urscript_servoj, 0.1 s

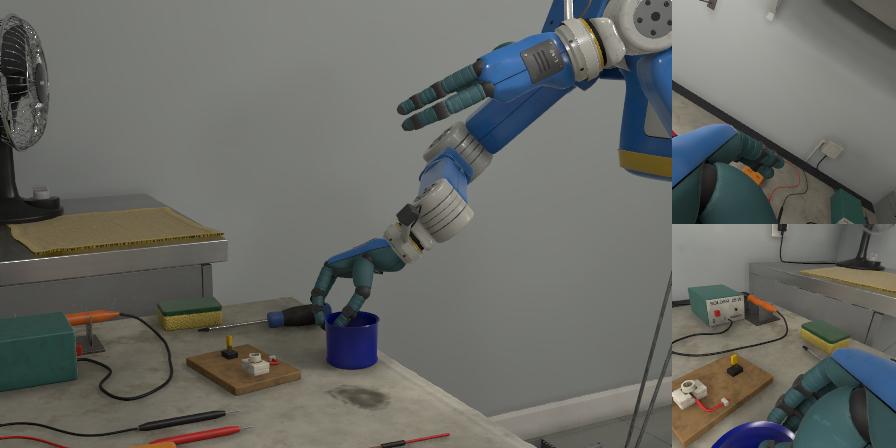R joints 27 42 -53 104 -3 -78 137, 596 -190 54, 52 29 -80, 49 -87 0, 13, tips 16 33 124, 21 60 125, 4 62 125. L joints 27 14 -4 126 26 -83 89, 593 71 373, 36 -86 -37, -87 -45 21, 96, tips 15 12 123, 21 -106 124, 4 -106 125. Torso joints 639. Base. Camera 1104 854 413, -44 -88 -19, -90 44 -1
servoj([0.4728, 0.7385, -0.9252, 1.8217, -0.0608, -1.3612, 2.3824]) # right
rq_move(220) # right
set_thumb([0.016, 0.033, 0.124]) # right
set_index([0.021, 0.060, 0.125]) # right
set_middle([0.004, 0.062, 0.125]) # right
servoj([0.4793, 0.2383, -0.0648, 2.1933, 0.4594, -1.4427, 1.5545]) # left
rq_move(0) # left
set_thumb([0.015, 0.012, 0.123]) # left
set_index([0.021, -0.106, 0.124]) # left
set_middle([0.004, -0.106, 0.125]) # left
set_torso([0.639])
set_base([0.000, 0.000, 0.0000])

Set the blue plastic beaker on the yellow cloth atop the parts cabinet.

servoj([0.4718, 0.7322, -0.9277, 1.8077, -0.0670, -1.3516, 2.3856]) # right
rq_move(211) # right
set_thumb([0.015, 0.031, 0.124]) # right
set_index([0.021, 0.063, 0.125]) # right
set_middle([0.004, 0.063, 0.126]) # right
servoj([0.4798, 0.2382, -0.0652, 2.1942, 0.4590, -1.4436, 1.5552]) # left
